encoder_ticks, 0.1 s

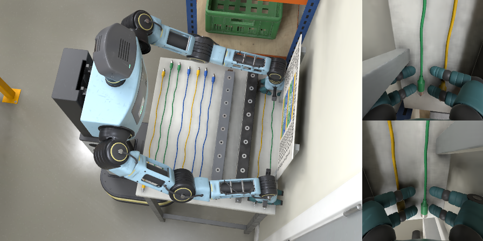R joints 51 13 -36 41 33 -80 13, 609 -232 -5, 9 0 -100, 100 -2 9, 21, tips 19 -19 109, 19 18 109, -19 19 109, -19 -17 106. L joints 47 6 -16 42 15 -82 6, 610 232 -5, 10 0 -100, -100 0 -10, 22, tips 19 19 109, 19 -19 109, -19 -18 109, -19 16 106. Torso joints 778. Base. Camera 406 -585 1849, -9 32 -94, 99 14 -4
2630,2191,1643,2518,2425,1142,2200,21,19,-19,109,19,18,109,-19,19,109,-19,-17,106,2587,2115,1868,2527,2219,1111,2115,22,19,19,109,19,-19,109,-19,-18,109,-19,16,106,778,0,0,2048

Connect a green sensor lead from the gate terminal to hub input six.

2637,2180,1643,2483,2425,1167,2189,19,19,-16,109,19,16,109,-19,16,109,-19,-18,110,2599,2109,1868,2486,2219,1139,2108,20,19,16,109,19,-16,109,-19,-16,109,-19,17,110,776,0,0,2048
